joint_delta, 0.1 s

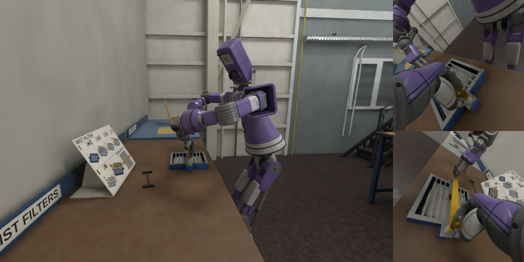R joints 113 59 -118 115 95 -31 -21, 415 -137 103, 0 -1 -100, 35 94 -1, 23, tips 14 28 124, 24 66 125, 6 65 125, -10 42 56. L joints 99 49 -97 95 120 -66 -82, 416 136 104, 0 -1 -100, 44 90 -1, 24, tips 16 -28 124, 23 -66 125, 6 -67 125, -10 -43 56. Torso joints 485. Base. Camera 481 1252 465, -9 -98 -19, -100 10 0

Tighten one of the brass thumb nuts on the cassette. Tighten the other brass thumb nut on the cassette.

R448528548567219475875485t504519494i498489496m500491496r499502499 L502439503435508391363485t500475491i499513496m500512495r500500500 B500500500
